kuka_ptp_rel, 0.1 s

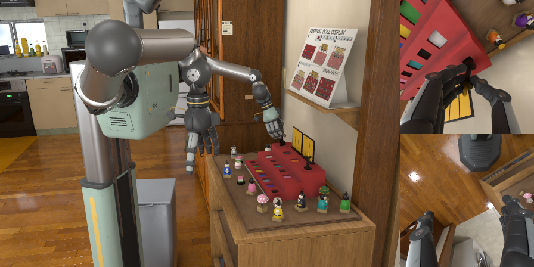R joints 121 48 -95 144 -84 27 97, 337 -185 369, 0 0 -100, 0 100 0, 126, tips 0 -75 145, 23 74 147, 0 74 147, -23 74 147. L joints 93 102 -109 96 -48 -1 -23, 431 649 183, 43 3 -90, 24 96 15, 8, tips 0 14 145, 23 -10 146, 0 -12 147, -23 -9 146. Torso joints 781. Base. Camera 675 -1021 727, -35 88 -30, 93 36 -4

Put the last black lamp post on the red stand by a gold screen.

L: PTP_REL {A1 -0.06, A2 0.10, A3 -0.01, A4 0.35, A5 0.07, A6 -0.19, A7 0.17}
L: GRIP(0.0)
